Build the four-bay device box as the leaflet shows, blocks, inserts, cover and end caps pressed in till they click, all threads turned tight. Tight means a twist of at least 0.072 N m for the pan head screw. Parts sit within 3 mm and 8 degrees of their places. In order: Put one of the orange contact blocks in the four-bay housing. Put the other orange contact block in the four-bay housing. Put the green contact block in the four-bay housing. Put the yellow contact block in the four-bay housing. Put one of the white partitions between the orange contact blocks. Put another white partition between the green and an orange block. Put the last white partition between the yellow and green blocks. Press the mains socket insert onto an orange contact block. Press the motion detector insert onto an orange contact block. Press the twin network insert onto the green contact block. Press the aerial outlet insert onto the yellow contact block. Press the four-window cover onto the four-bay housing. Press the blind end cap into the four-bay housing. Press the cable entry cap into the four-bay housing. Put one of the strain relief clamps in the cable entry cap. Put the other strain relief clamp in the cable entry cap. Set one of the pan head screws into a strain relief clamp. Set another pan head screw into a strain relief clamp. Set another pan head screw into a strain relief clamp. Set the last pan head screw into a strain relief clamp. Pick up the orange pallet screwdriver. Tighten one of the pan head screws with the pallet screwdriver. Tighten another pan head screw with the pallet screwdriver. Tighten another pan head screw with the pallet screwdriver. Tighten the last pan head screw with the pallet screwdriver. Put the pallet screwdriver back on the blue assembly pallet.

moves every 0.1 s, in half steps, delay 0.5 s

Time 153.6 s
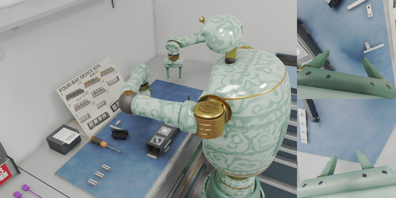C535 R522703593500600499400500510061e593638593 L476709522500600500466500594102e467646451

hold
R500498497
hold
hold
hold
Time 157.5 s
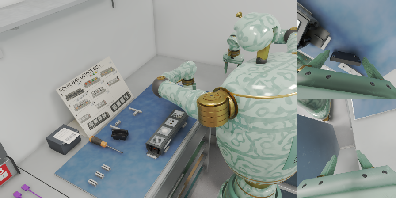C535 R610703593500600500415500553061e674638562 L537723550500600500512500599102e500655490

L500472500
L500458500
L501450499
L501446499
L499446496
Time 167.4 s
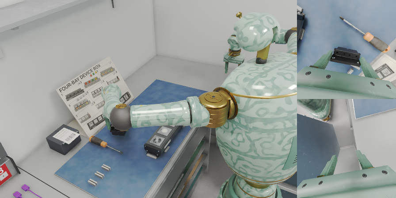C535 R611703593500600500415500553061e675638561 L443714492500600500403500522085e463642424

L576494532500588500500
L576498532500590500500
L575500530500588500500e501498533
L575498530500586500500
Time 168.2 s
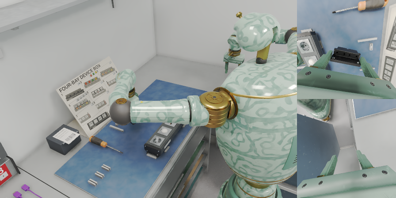C535 R611703593500600500415500553061e675638561 L462702500500600500448500586085e463639428

L575498530501588499500
L576500529501588499500
L576500532501588499500
L575498530500588500500
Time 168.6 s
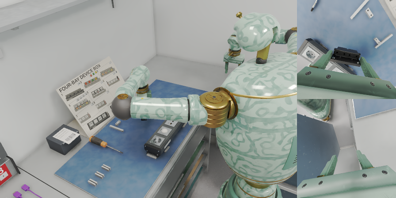C535 R611703593500600500415500553061e675638561 L478703506500600500510500600085e464640436

L575498530500588500500
L575502530500588500500e526512558
L576506532501588499500
L575510530501588499500
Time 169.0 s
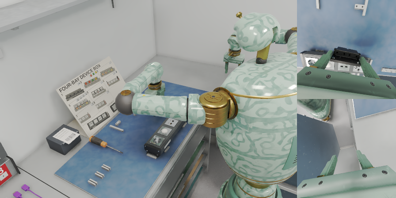C535 R611703593500600500415500553061e675638561 L494703513500600500568500573085e466642447

L573514529501586499500
L563516525500572500500
L545512517500552500500
L525508509501532499500
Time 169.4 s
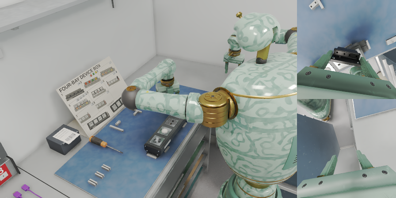C535 R611703593500600500415500553061e675638561 L508703519500600500597500526085e471645459

L508502503
hold
hold
L497516500
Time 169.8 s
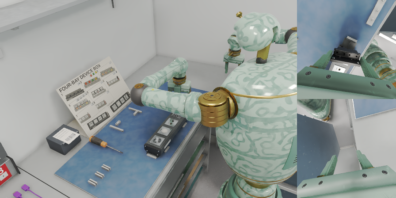C535 R611703593500600500415500553061e675638561 L525706526500600500591500459085e478651471

L494532500499500501500
L494540500
L497538500
L497530500501498501500
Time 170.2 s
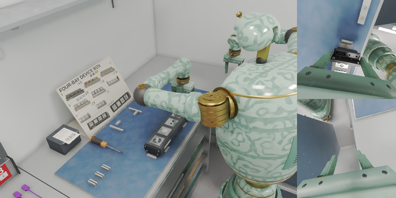C535 R611703593500600500415500553061e675638561 L528707527500600500584500446085e480653473

L499524499
L500520500
L501522499
L501522499
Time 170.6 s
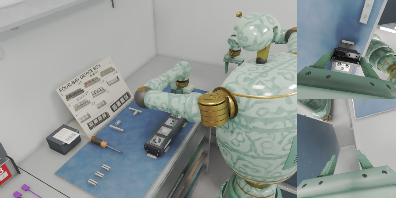C535 R611703593500600500415500553061e675638561 L527712527500600499584500446085e481657472

L501524499
L500520500
L499516499
L499522499
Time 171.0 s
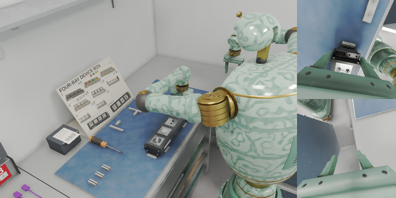C535 R611703593500600500415500553061e675638561 L527718527499600500585500447085e481661472

L499526499
L499528499
L497524500
L497518500499500499500
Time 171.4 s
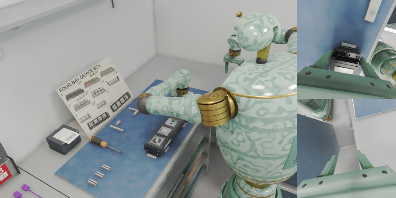C535 R611703592500600500415500553061e675638561 L527722527499600500585501447085e482664471

L499508499
L499502499
L500496500
L500494500
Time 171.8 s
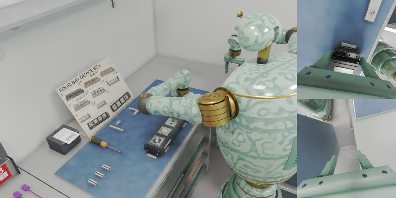C535 R611703592500600500415500553061e675638561 L527723527499600500585501447085e482664471

hold
L500494500
hold
L500494500500500500511
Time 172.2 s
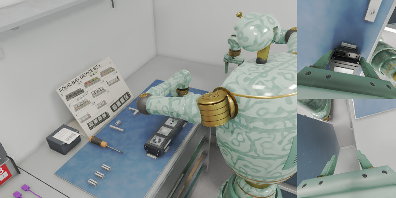C535 R611704593500600500415500553061e675638561 L527723527499600500585501447085e482664471

hold
hold
hold
hold
L499490499
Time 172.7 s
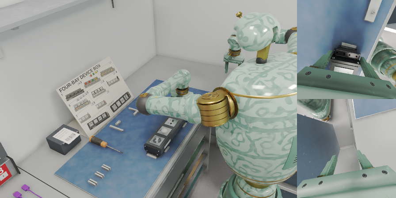C535 R611703593500600500415500553061e675638561 L527722527499600500585500447085e482664471

L500476497
L501464499
L499460499500498500500
L479458498500488500500
L453462495500476500500
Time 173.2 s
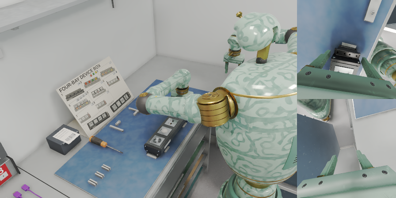C535 R611703593500600500415500553061e675638561 L527722527499600500585500447096e482663471

L418472494500460500500
L390482491500446500500
L374490489500438500500
L373496488500436500500
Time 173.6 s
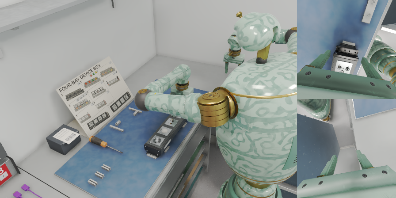C535 R611703593500600500415500553061e675638561 L526714527499600500585501448096e481659472

L374498489500436500500
L377498489500438500500
L376498491501438501500
L376500491501438501500
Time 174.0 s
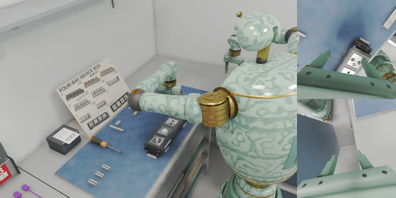C535 R611703593500600500415500553061e675638561 L508709526499600500597501477096e475653464

L374502489501438501500
L374506489500438500500
L380512489500440500500
L388514492501442501500
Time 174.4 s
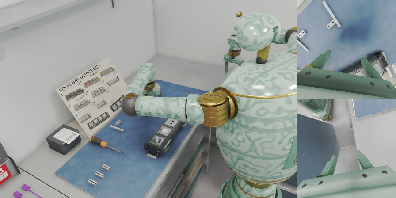C535 R611703593500600500415500553061e675638561 L481709524500600499597500523096e469651454

L412512494500454503500
L443510497500470503500
L473506498
hold
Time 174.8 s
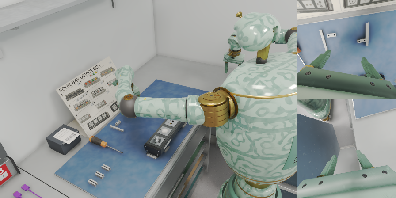C535 R611703593500600500415500553061e675638561 L454710522501600500577499564096e468651451

L500498500500500500500
hold
hold
hold
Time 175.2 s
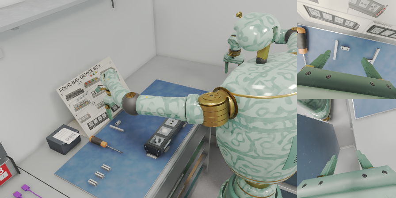C535 R611703593500600500415500553061e675638561 L438712521500600500555500584096e470651456

hold
L499508499500500500460
L494518497500500500460
L494532497500498500460
L499546499501498501475
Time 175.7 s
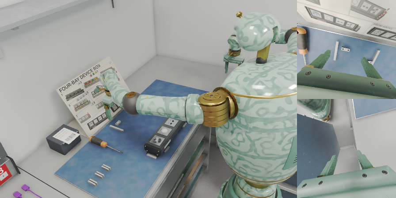C535 R611703593500600500415500553061e675638561 L437712521500600500555500584096e470652457

L501552499
L501550499
L500538500
L500524500
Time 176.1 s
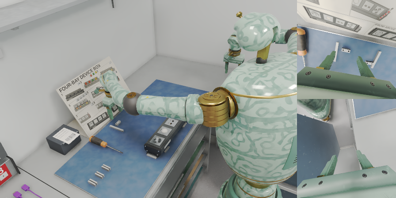C535 R611703593500600500415500553061e675638561 L437715521500600500554500584056e471652457

L500510500
hold
hold
hold
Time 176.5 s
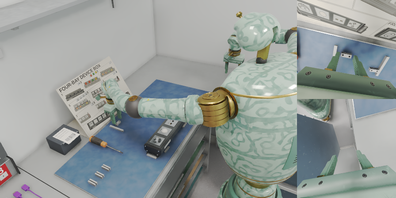C535 R611703593500600500415500553061e675638561 L437726520500600500554500584041e472657458

L500498497500500500460
hold
hold
hold
L500492500
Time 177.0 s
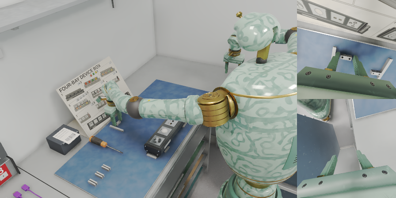C535 R611703593500600500415500553061e675638561 L437728521500600501554500584041e473659459

L500478500e494484500
L501464499e489476494
L501452499
L501448499
L500446500
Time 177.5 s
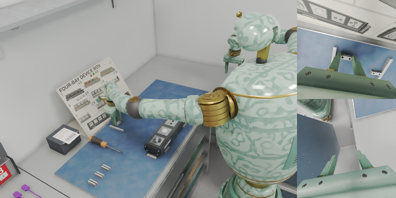C535 R611703593500600500415500553061e675638561 L437728520500600500554500584034e473659459

L513448502499508499500
L534450503499518499500
L564458508500532500500
L596470512500548500500
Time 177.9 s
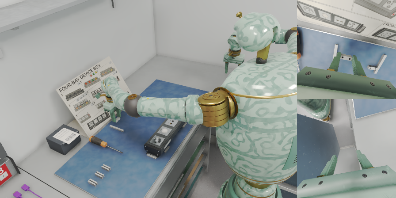C535 R611703593500600500415500553061e675638561 L437720520499600501554500584034e471655457

L616484515500560500500
L623494516500564500500e499498499
L626498516499564499500
L626500516499564499500
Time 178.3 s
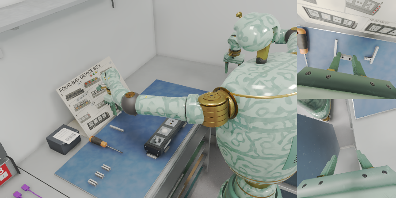C535 R611703593500600500415500553061e675638561 L441710521500600500561500579034e469650455

L626500516499564499500
L629500516500564500500
L626504516500562500500
L623510516499562499500
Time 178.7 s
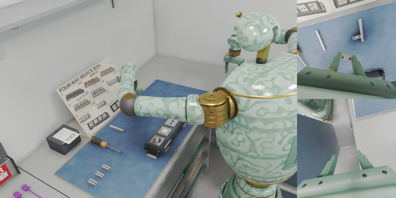C535 R611703593500600500415500553061e675638561 L465707524499600500588501547034e468650452

L623516516499562499500
L620522516501562499500
L602522512501552499500
L572518508500536500500
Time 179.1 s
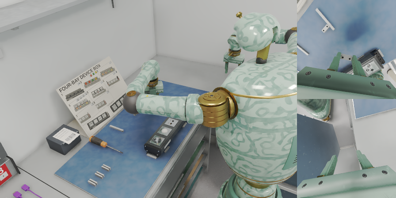C535 R611703593500600500415500553061e675638561 L491707528499600500600501503034e470651457

L541510505500522500500
L518504502
hold
hold
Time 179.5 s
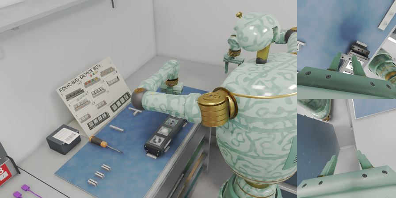C535 R611703593500600500415500553061e675638561 L517711531499600500591501459034e478655469

hold
hold
hold
L499500499
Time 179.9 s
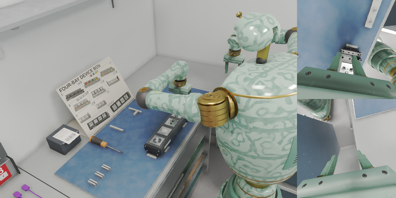C535 R611703593500600500415500553061e675638561 L524713532499600500584501447034e482658474

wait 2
L500498500
hold
L500500500
L500514500
L500530500
L500530500500498500500
L501524499
L501516499
L501514499
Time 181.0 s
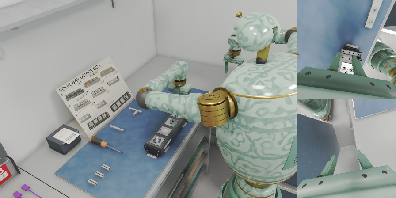C535 R611703593500600500415500553061e675638561 L524713532499600500585501447034e482658474

L500508500
hold
hold
L500502500500500500510
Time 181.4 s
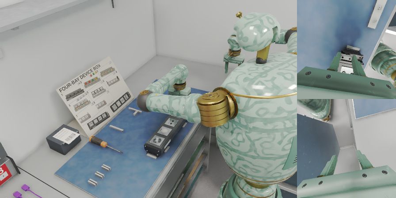C535 R611703593500600500415500553061e675638561 L524718532499600500585500448034e483662473

L500502500500500500506
hold
hold
L500492497
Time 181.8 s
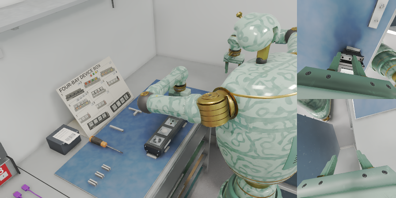C535 R611703593500600500415500553061e675638561 L524720532499600500585500447034e483663473

L500480497
L500472500
L500470500
L492470500500494500500
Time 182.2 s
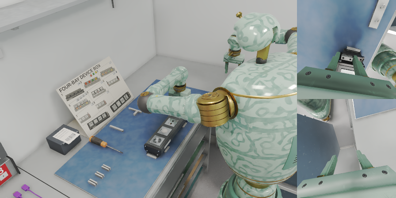C535 R611704593500600500415500553061e675638561 L524721532500600500585500447040e483663473

L475464503500480500500
L448466507500460500500
L419474509500440500500
L401486511500428500500
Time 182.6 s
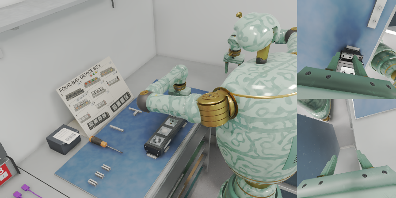C535 R611703593500600500415500553061e675638561 L524717532499600500585501448040e483661473

L397494512500424500500
L398498513500424500500
L395498513500424500500
L397502512500424500500
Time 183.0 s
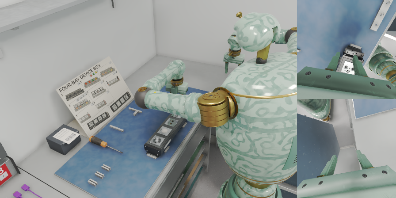C535 R611703593500600500415500553061e675638561 L519711533499600500592501460040e480656472

L397506512501426501500
L400508512501426501500
L401512513500426500500
L416512512500438500500
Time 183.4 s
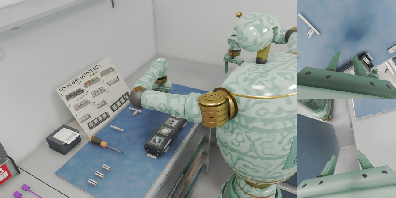C535 R611703593500600500415500553061e675638561 L497709536500600500599500514040e476652467

L441512508500456503500
L466506503500474503500
L487502501
L499500501501498501500
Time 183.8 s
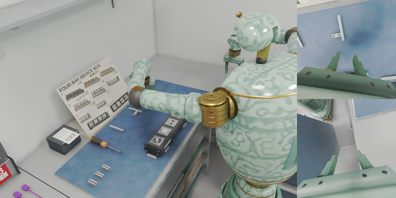C535 R611703593500600500415500553061e675638561 L476710539501600500577500564040e475651467

hold
hold
L496524499
L494550497e507518507
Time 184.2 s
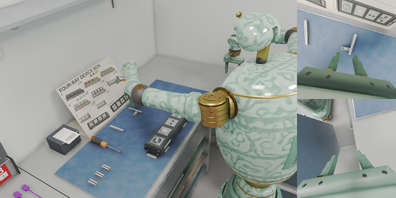C535 R611703593500600500415500553061e675638561 L462712540500600500551500586040e478652471

L497564497
L499558499
L499544499
L500526500
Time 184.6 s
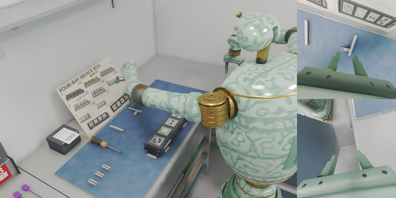C535 R611703593500600500415500553061e675638561 L462713541500600500550500587040e478652471

hold
L501502499
hold
hold
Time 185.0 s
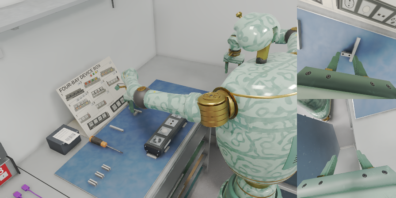C535 R611703593500600500415500553061e675638561 L461724540500600500550500587040e480657472

L501502499500500500460
hold
hold
hold
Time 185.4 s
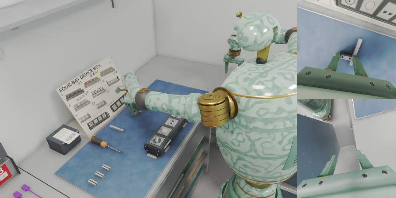C535 R611703593500600500415500553061e675638561 L461727541500600500550500587040e481658473

L501494499
L501482499
L500464500
L499452499
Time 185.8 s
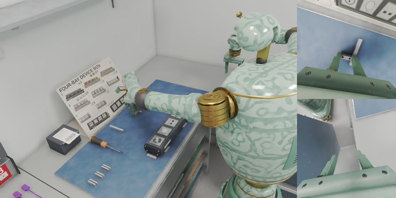C535 R611703593500600500415500553061e675638561 L461728541500600501550500587034e481658472

L499448499
L501446499
L513448496499508499500
L531450495499520499500
L561460488500540500500
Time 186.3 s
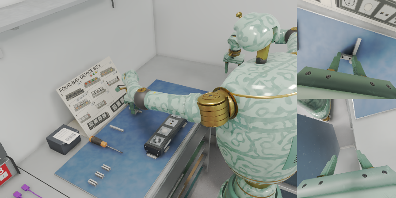C535 R611703593500600500415500553061e675638561 L461724541500600500550500587034e480657472

L592472482500560500500e480486472
L612484477500572500500
L618494477500576500500
L619498478499576499500
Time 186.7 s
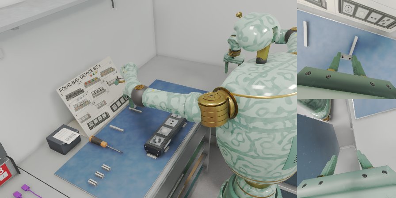C535 R611703593500600500415500553061e675638561 L461713540500600500551500586034e478652470

L622500478499576499500
L620504477499578499500
L620510477499578499500
L620516477500576500500
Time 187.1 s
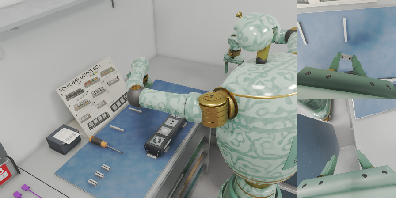C535 R611703593500600500415500553061e675638561 L479707537499600501580500560034e474649465

L619522478500574500500
L599520481499564499500
L572518485499546499500
L540510492500526500500
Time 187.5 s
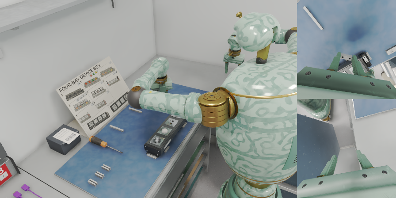C535 R611703593500600500415500553061e675638561 L503707532500600501600500509034e475651466

L518504496
L504500499
hold
hold
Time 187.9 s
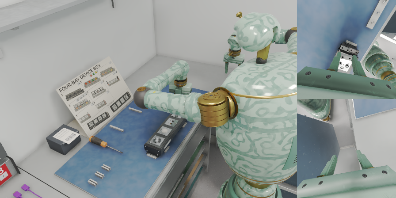C535 R611703593500600500415500553061e675638561 L527711528499600500590500457034e481656473

L500516500
L501530501501502499500
L501532501
L500522500
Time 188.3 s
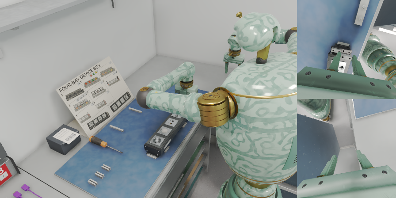C535 R611703593500600500415500553061e675638561 L532712527499600500585500447034e483658475

L501514499
L501508499
L500504500
hold
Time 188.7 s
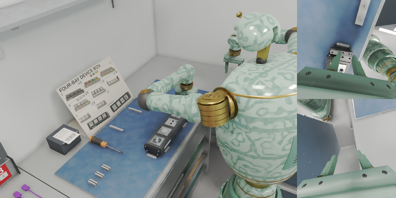C535 R611703593500600500415500553061e675638561 L532716527500600500585500447034e483661474

hold
hold
L501500499500500500510
L500500497500500500506
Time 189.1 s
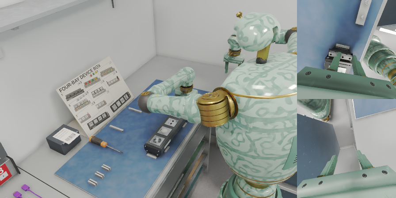C535 R611703593500600500415500553061e675638561 L533719527500600501584500446034e484663474

hold
L500498500
L500492500
L500480500
L500476500
